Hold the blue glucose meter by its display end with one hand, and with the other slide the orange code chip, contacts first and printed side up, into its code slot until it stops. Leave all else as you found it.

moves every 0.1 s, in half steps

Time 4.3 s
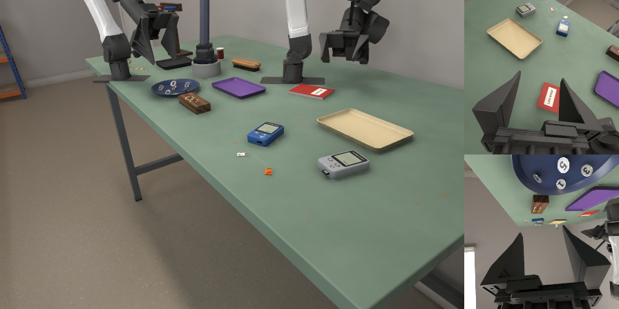C530 R450555481562559448561505579075 L565555461466558426411505545075

L500500500500500500460
R502488491502492501500 L501500498501508496460
R505472480505482503500 L501502494503520487467
R518462455508468506500 L503502489505532478500
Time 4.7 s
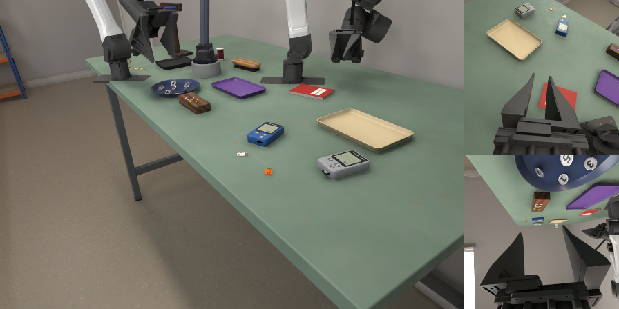C530 R450553478563559449560504580075 L566554460464558427413507549027

R528466429511454510500 L503506489507542469500
R538484409513446513500 L505508488507546468500
R543502397513444513500 L505512488506548466500
R544520393511442512500 L507514486506548464500
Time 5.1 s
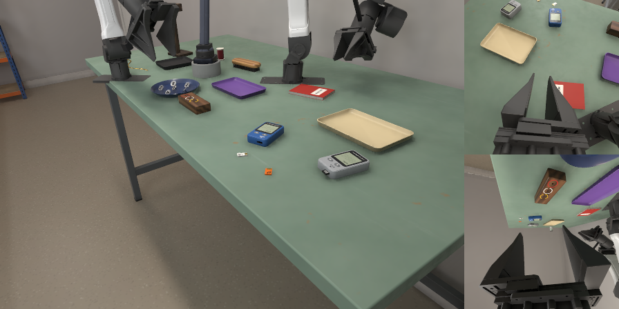C530 R455549461567565464545504589075 L566554457458565437427517566027

R544532393511444512500 L508514484506548464500
R541542397511444512500 L510512481504548464500
R541550406509446512500 L513512478504548464500
R537556431509448512500 L513512476501548463500
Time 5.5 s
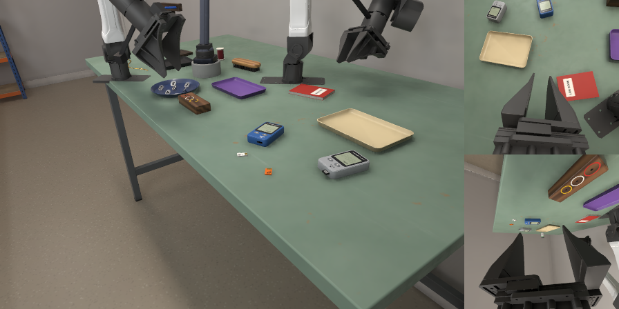C530 R462553441570569481524503597075 L567554454456573448448527581027

R530556462511452512500 L512514472501548463500
R518546489511460510500 L511514471499546463500
R508532508510472508500 L513514468499546463500
R502520516508480506500 L514514464499546463500
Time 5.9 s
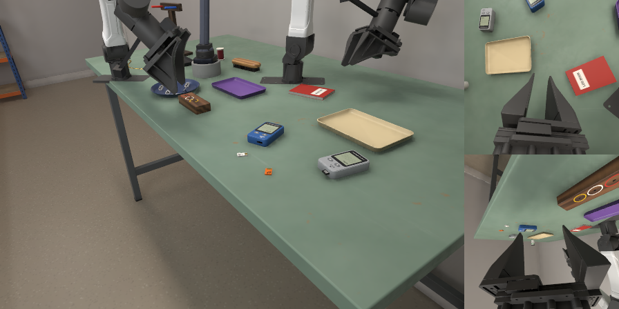C530 R466560436568573494507502600075 L568555448457579457473534590027

L515514461497548464500
L514514457497548464500
L512514456495548464500
L511514452495548464500
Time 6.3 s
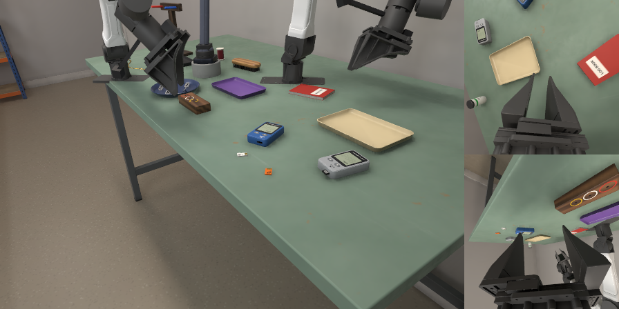C530 R465561437567574497504501600075 L569556441461585465500538592027

L508514449495546464500
L507512443493546463500
L504512439491546463500
L501514436491546463500
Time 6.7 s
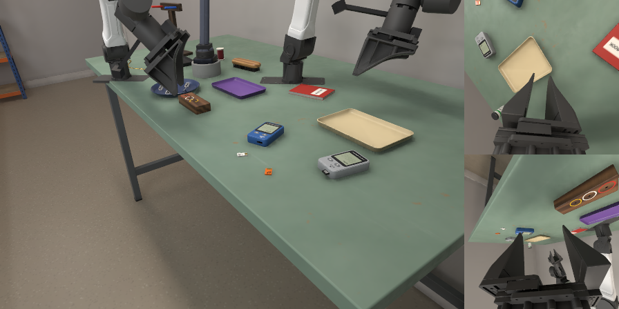C530 R465561437567574497504500600075 L568557432467589469527540588027

L498514433489546464500
L495514429489546464500
L494514425487546464500
L489514422487546464500
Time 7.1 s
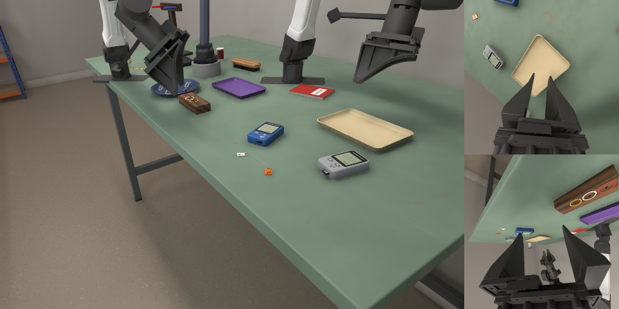C530 R465561437567574497504500600075 L565558421474592471552539576027

L483512422485546464500
L476512419485546464500
L472510416483546465500
L464512412483544465500
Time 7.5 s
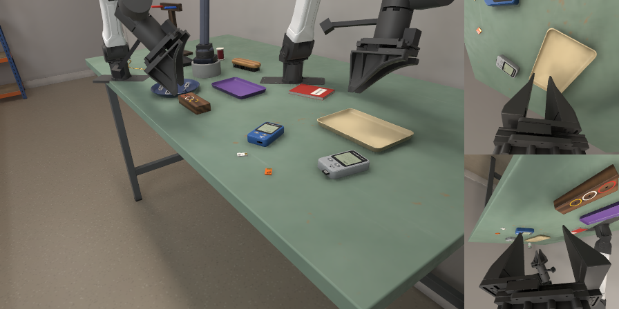C530 R465561437567574497504500600075 L559559409481593470573534559027

L458514409481544465500
L451514409479544466500
L445514410477544466500
L437514410477544466500
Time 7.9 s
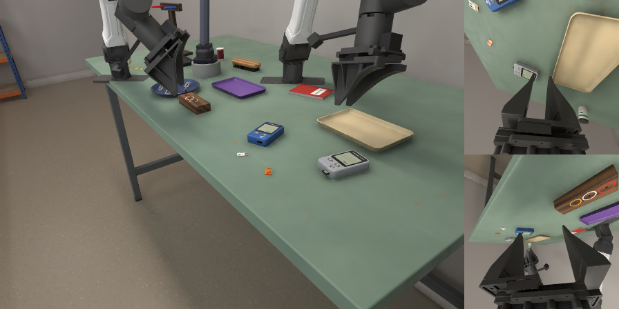C530 R465561437567574497504500600075 L549561397486593465588527538027

L431516410476544467500
L423518412474544467500
L415518412472544468500
L407520413472542470500
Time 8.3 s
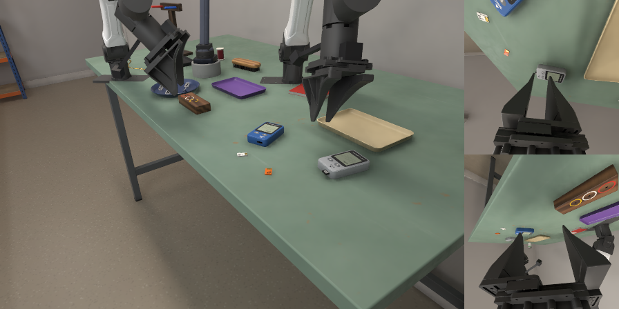C530 R465561437567574497503500600075 L535564386490590458597518514027

L401522415470542470500
L397526422469540473500
L399530432469538475500
L412532441472532478500
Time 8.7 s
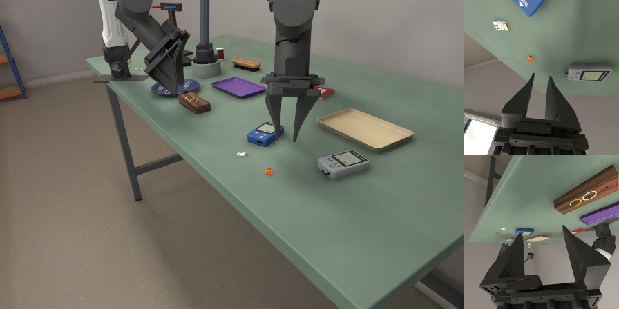C530 R465561437567574497503500600075 L518569377490586450599507492027

L432532449475524481500
L457526459480514486500
L480518470
hold
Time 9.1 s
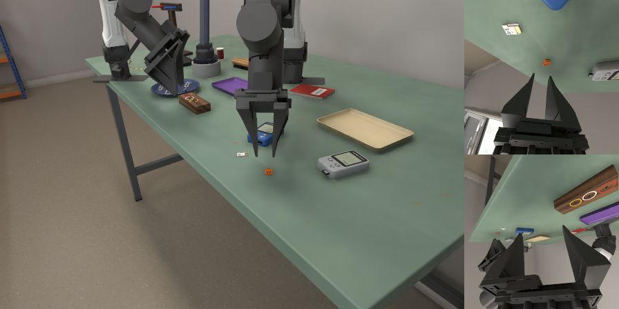C530 R465561437567574497503500600075 L511573373490583445599500483027

hold
hold
L502504493
hold
L505506495498502500500
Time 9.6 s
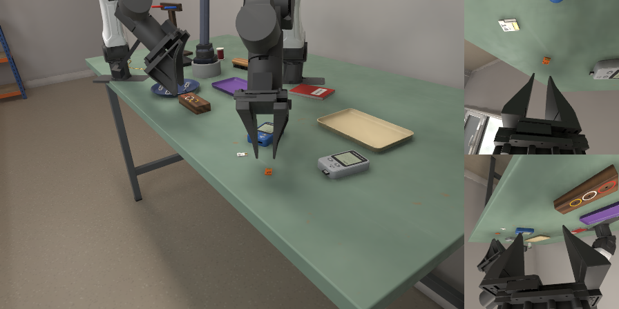C530 R465561437567574497503500600075 L511573372491582443599500483027

L511510493499502504500
L513516493499504506500
L509522494
L501526496
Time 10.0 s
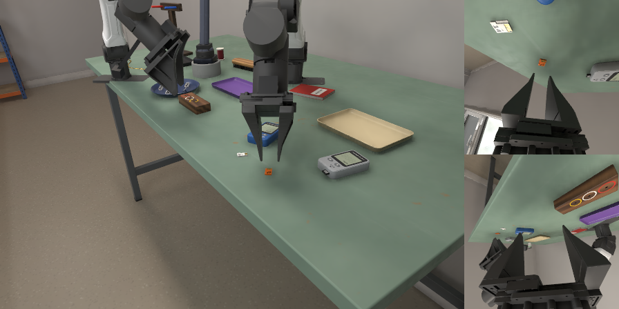C530 R465561437567574497503500600075 L513575371490582444599501484027

L497528495499504502500
L494526493
L494522491
L496518491
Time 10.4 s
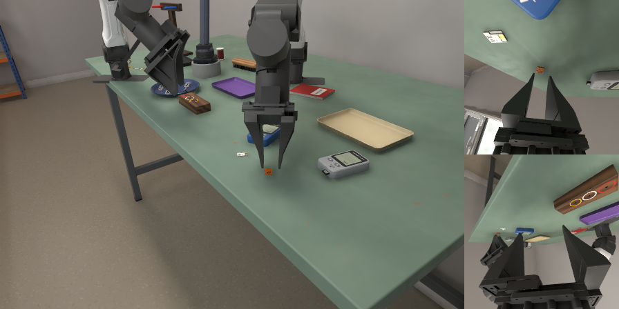C530 R465561437567574497503500600075 L513579371489582444599502483027

L496518493
L497516495
hold
L497508495
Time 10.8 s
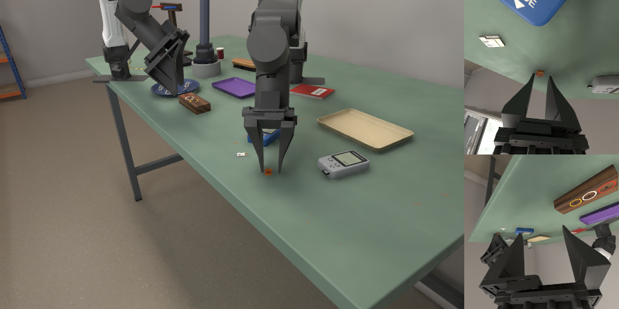C530 R465561437567574497503500600075 L513580371489582444599502483027

hold
L497506495498502500493
hold
hold
L499506496498502500493
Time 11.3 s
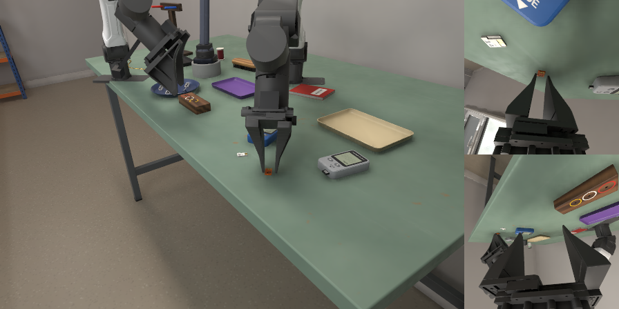C530 R465561437567574497503500600075 L512580371488582444598502483019

hold
L501506496500502500495
hold
L500508498
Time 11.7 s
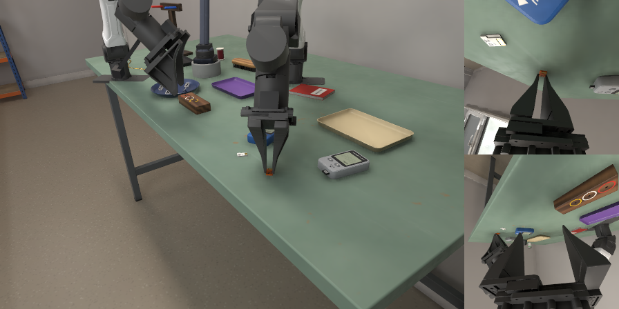C530 R465561437567574497503500600075 L512580370488581443598502483011

hold
L497496505500502500496
L494476510500504500500
L491458521500514500500
L488446534500528498500
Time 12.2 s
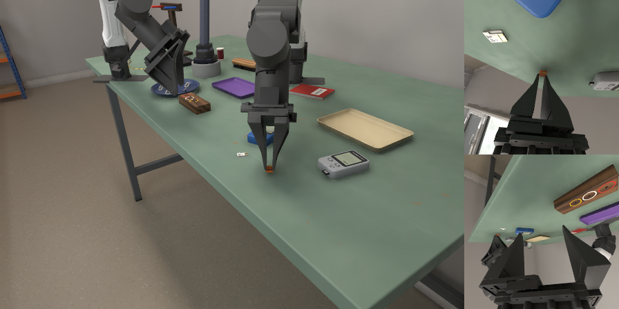C530 R465561437567574497503500600075 L512577371487581442598502481011

L481446550501540498500
L477454565503550497500
L472462579504556499500
L468466590504560499500
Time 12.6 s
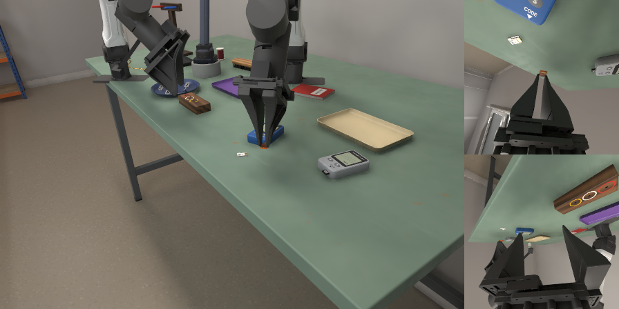C530 R465561437567574497503500600075 L509569379477581446592501462011

L464472597504560499500
L459476603502562500500
L457484605502560500500
L458490609502560500500
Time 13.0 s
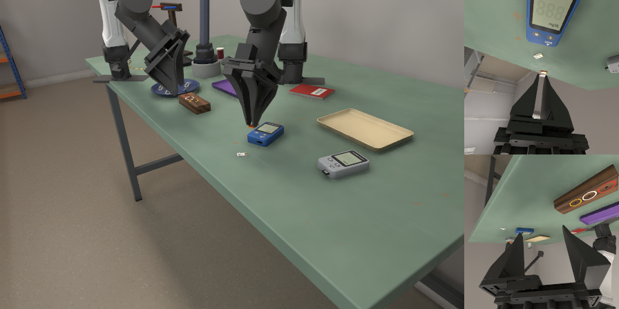C530 R465561437567574497503500600075 L504566394464581455579501439011

L457496611500560500500
L456500616500560502500
L455504614500560502500
L456506609500560502500
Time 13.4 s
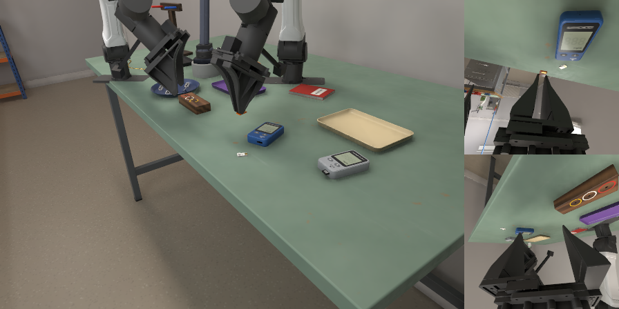C530 R465561437567574497503500600075 L498566410453582466560501420011

L459512604500558502500
L463518602498558500500
L468524596498558500500
L472528587499558502500
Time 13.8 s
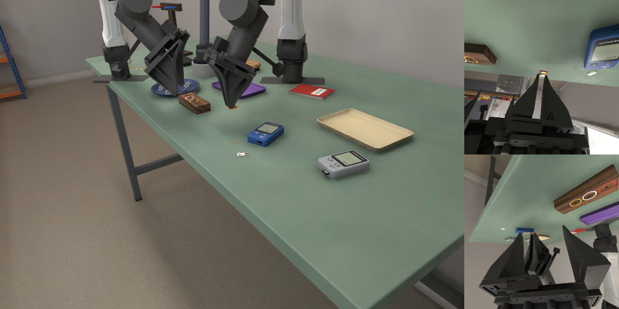C530 R465561437567574497503500600075 L493569425447582480537501407011

L473532574499558502500
L477536565499558502500
L482540552499558502500
L487546538499556502500
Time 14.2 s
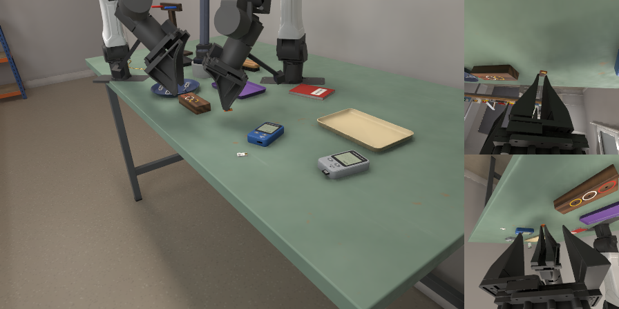C530 R465561437567574497503500600075 L490574434443582494512501401011

L492544525499546502500
L493536512497534503500
L495524503
L493516498495512505500
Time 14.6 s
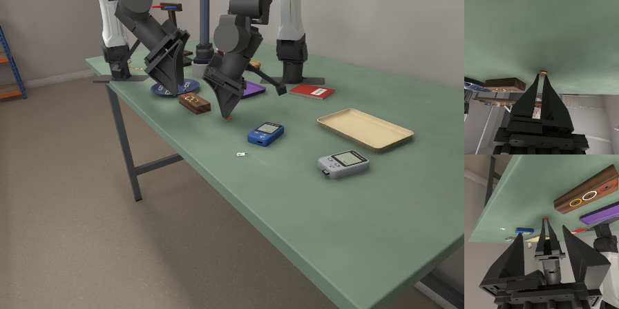C530 R465561437567574497503500600075 L489580436443582503497501400011

L493510496
L495510495
hold
hold
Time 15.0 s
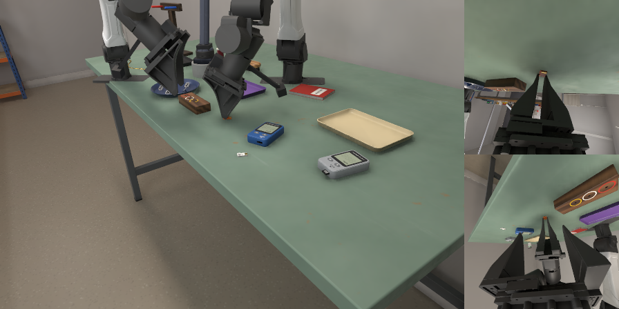C530 R465561437567574497503500600075 L489580436442581503496501400011

R501502504501498498460 L496508493496502501540
R501502504501498498460 L496508493496502501540
R503502505501498498460 L496508493496502501540
R503500503501498498476 L496510476487502499538
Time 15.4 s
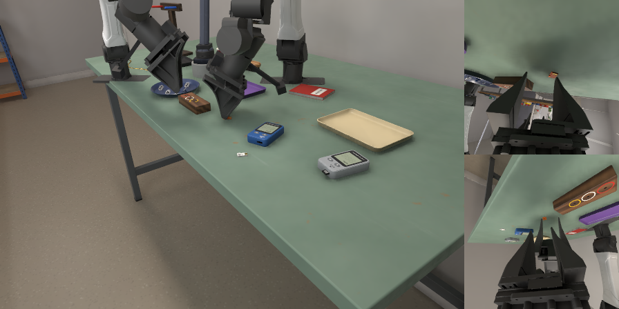C530 R465561437567574498504500600027 L489580442441580511496510401062

L494512460
L492512442469504499500
L494508440
L496488439469500499500
R507498502 L501466434469494499500
R513500501 L511446427469482501500
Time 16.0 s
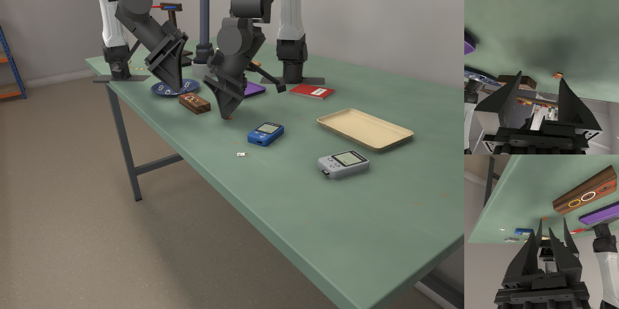C530 R465561437567574498503500600027 L489578440441580509497509400072

R523500501500500500500 L523430433478466503500
R534502498 L543434446491454504500
R545504497 L552444450499446504500
R552510494 L559454447501442506500
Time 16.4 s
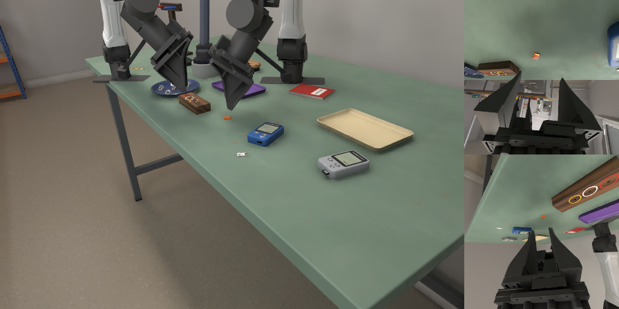C530 R469561438568574499502499600027 L494568431439578491513498401072

R560514492 L563464444501442506500
R568518490 L564476439499440506500
R569522489498506500500 L565486435498440507500
R567524488 L564498433496440509500
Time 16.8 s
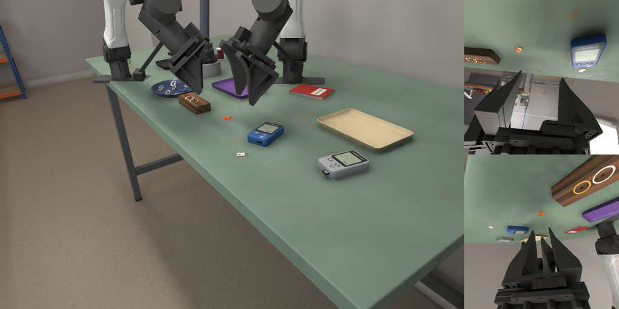C530 R479563438567574500501499600027 L503564423441577475540500408072

R561528487 L563510435496440509500
R554530485 L555520439494442508500
R546534485 L548528445492442508500
R536536485498506500500 L536534452491444506500
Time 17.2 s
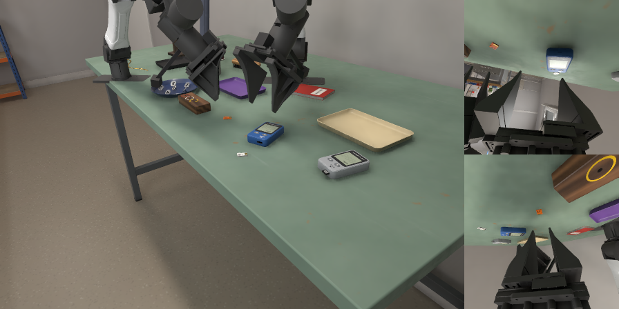C530 R488567437567574499502499600027 L512568417448575460563502422072

R528534487 L527536458489448507500
R520530487 L516524463489458505500
R514524488496506501500 L509512469
R508518490 L504500472490480502500
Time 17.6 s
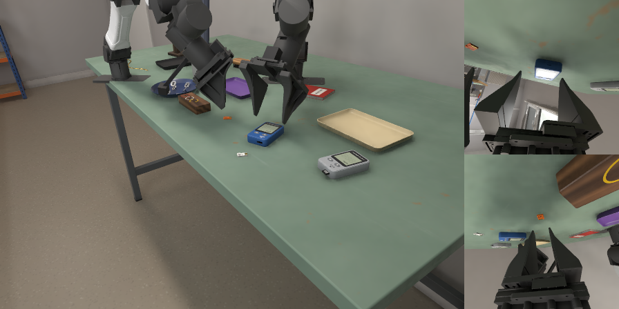C530 R491572437567574499503499600027 L516573414455574449577502436072

hold
hold
R502506493
hold
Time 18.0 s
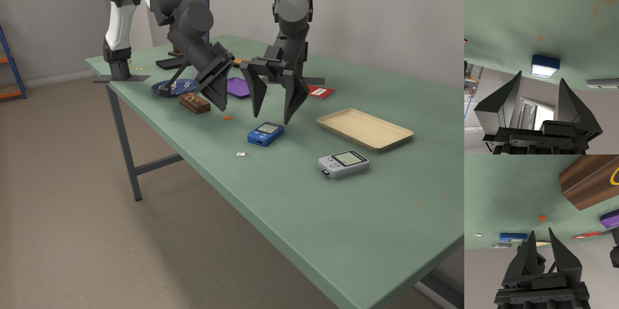C530 R491573436567574497504500600027 L516573412457572445579501439072

hold
R504508501506500499500 L507504494500498498500
R507510504509500496500 L511508493499498496500
R510516506511498495500 L513514493
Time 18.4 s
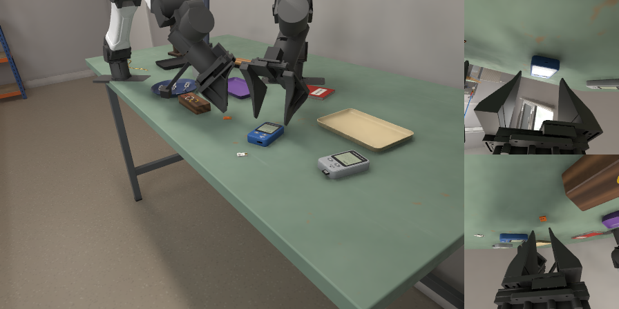C530 R492574435567574498505499600027 L516573412458572445580501440072

R509522510 L509518494499500496500
R507524511 L507520494
R504524507 L505520497
R503522505 L505518495
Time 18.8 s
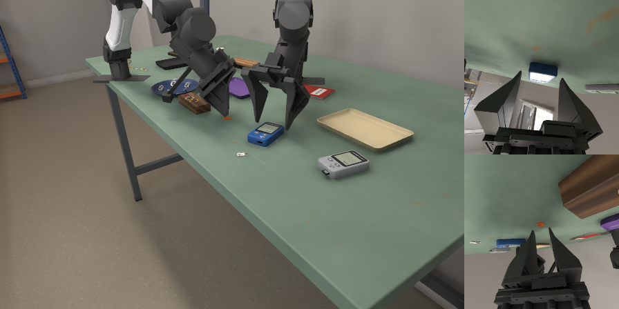C530 R492577437568574501504495600027 L517576412458573446580501440072

R505520503 L504516493
R504518501 L502514491
R506516499 L500512492
R506512499 L500508492
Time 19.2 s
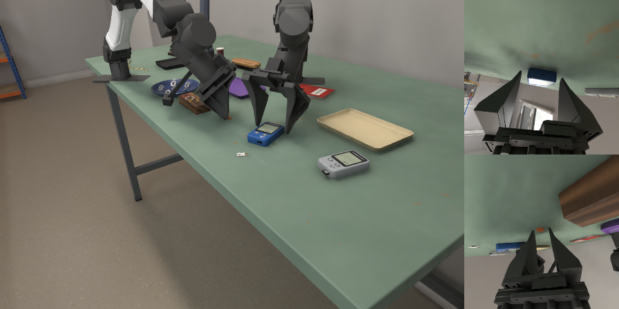C530 R492579437568574501504495600027 L517579412458573446580501440072

hold
hold
hold
R503508497500502498493 L503502495498500499493
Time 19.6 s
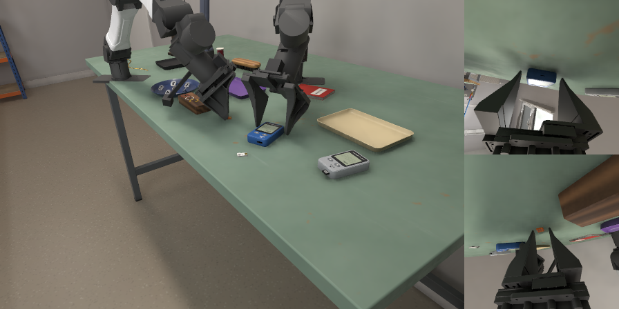C530 R492579437568573502503494600026 L517579411458573445580501440071

hold
R501508498500500500493 L503502497498500499493
R501508498
R500508502500500502495 L501500496498500499493
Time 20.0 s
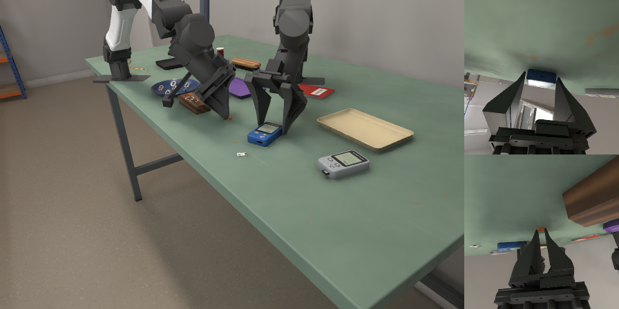C530 R493579437569573501504495600011 L517579411458573446580501440051

L501500496
L501500496498500499493
L503500495
R499506502502500501496 L501496496
R495496503 L499482502498504499500
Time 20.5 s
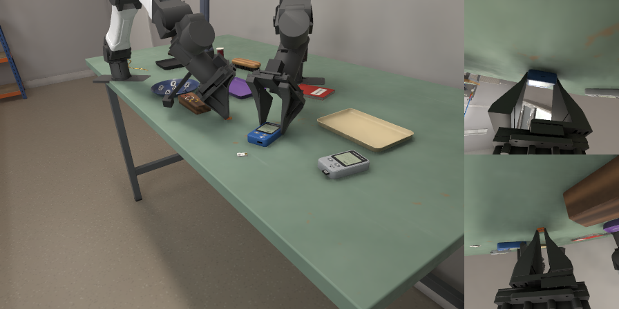C530 R493579437569573501504495600011 L517579411458573446580501440049

R489482507 L491466513498510499493
R473466515500498502500 L477454534498522499500
R454454523500496500500 L460452557500536500500
R434450534500494500500 L441460586504546499500
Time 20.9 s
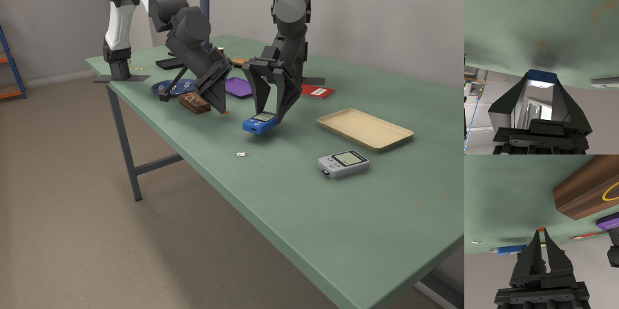C530 R489574438568573500504496600011 L514572415454571447574498433049

R419456540500492500500 L427470608506552501500
R410460546500490500500 L418478623506552501500
R409464551 L418484631508552500500
R408468555500488498500 L416486629506550499500
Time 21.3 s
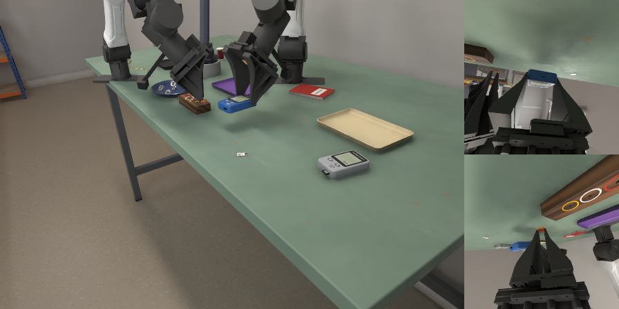C530 R475569444568573501503496600011 L501567431442571460555498416049

R411472557 L415490625506548499500
R415476556500488498500 L416496621506546499500
R418480553500488498500 L421500614506546499500
R428484550500488498500 L424500603504546499500
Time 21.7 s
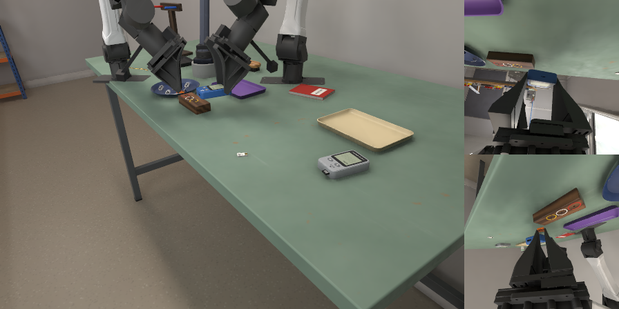C530 R461565451568574503500496600011 L487566449434572477532499405049

R438486548500488498500 L429500591504544499500
R455490544499488496500 L439500572502544500500
R470490538499488496500 L449498553502540500500
R487492530 L463498534500534500500
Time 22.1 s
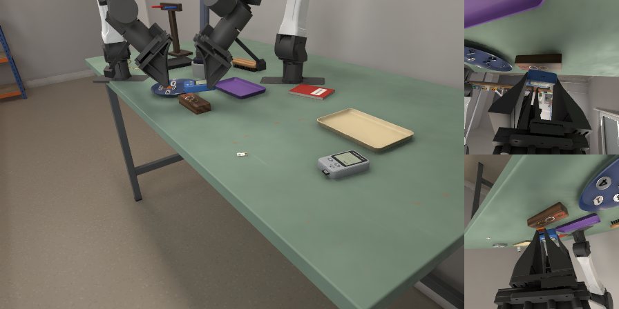C530 R454564456568573505496497600011 L478566459432573492512500401049

R498494519500490498500
L489498513500516502500
hold
hold
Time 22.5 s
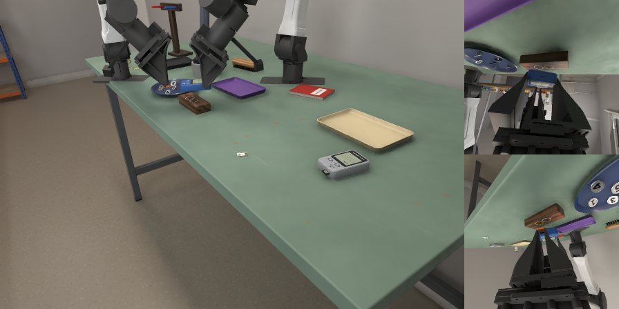C530 R454564457568573506493497600011 L476566461431572496505500400049

R501496504501498498500 L497498505
hold
R505496503
R515500504501500496500
R528504504502500493500
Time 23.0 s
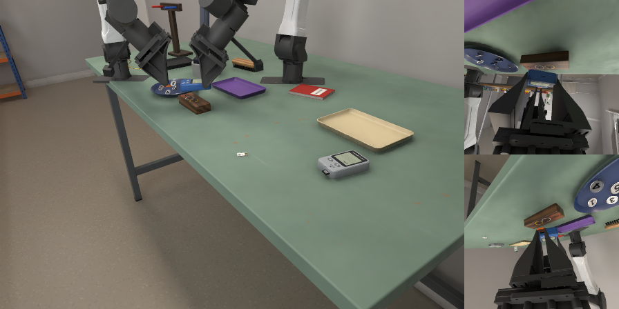C530 R454564458568573507493497600011 L476566461431572497505500400049

R533506502502502491500
R534508498504504491500
R528506495
R523504494502504493500
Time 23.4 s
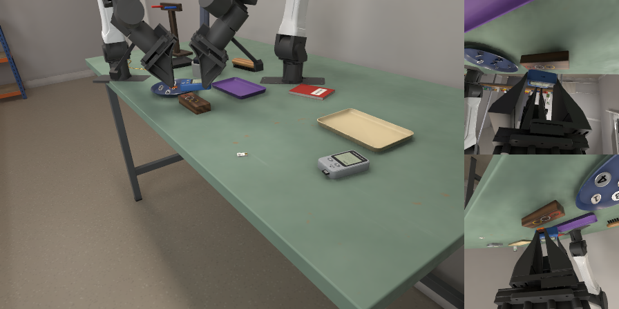C530 R458565458569572507494496600011 L476566461431572497505500400049

hold
hold
R508500500501502496500
hold
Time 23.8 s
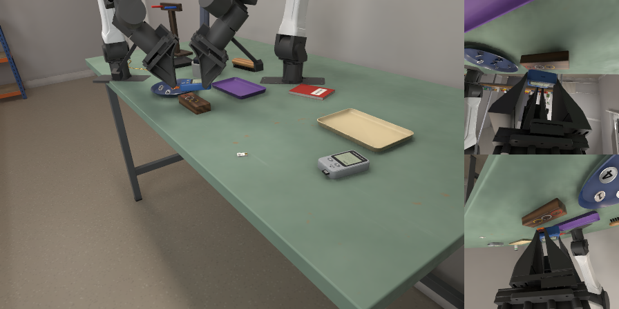C530 R459565458570571507495496600011 L476566461431572497505500400049

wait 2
R506496499
R508496500
R508494500
R508492500
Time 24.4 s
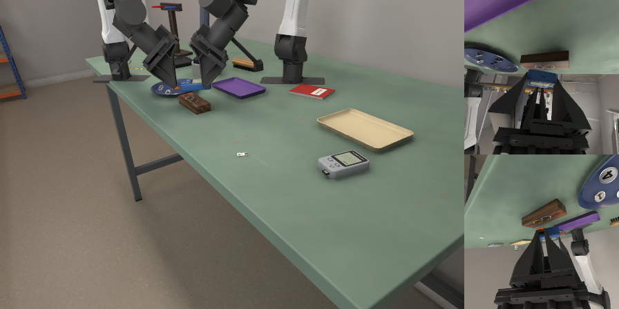C530 R459565458570571507495496600011 L476566461431572497504500400049

hold
R506494499
hold
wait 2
R506496499
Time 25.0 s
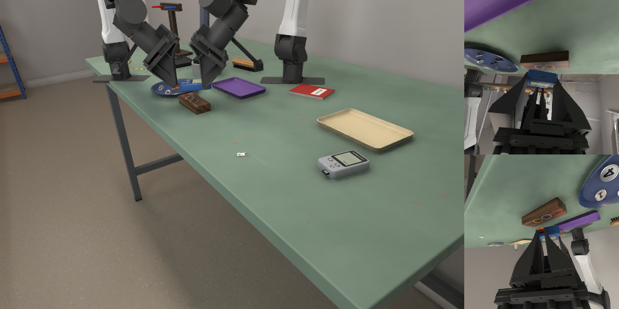C530 R459565458571571506495496600011 L476566461431572497505500400049

hold
R506496501
R508496500
R510498500
